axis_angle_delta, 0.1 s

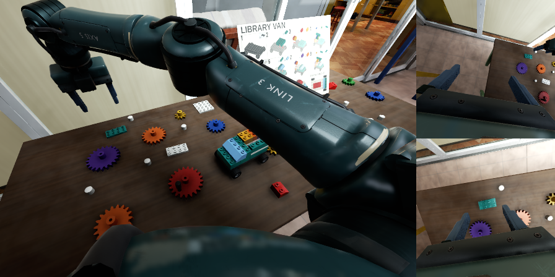R 610 68 122, 21 2 -98, 7 -100 0, 73. L 368 401 340, 56 1 -83, 0 -100 -1, 110. Base. Head -26 46. Camera 102 -35 399, 63 -30 -72, -44 -90 0

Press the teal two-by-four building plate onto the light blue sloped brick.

right position: 0.1 -0.1 -2.7; rotation: -0.39 0.92 0.02 0.1
left position: 0.0 0.0 0.0
base: 0.0 0.0 0.0
head: 0.1 0.0
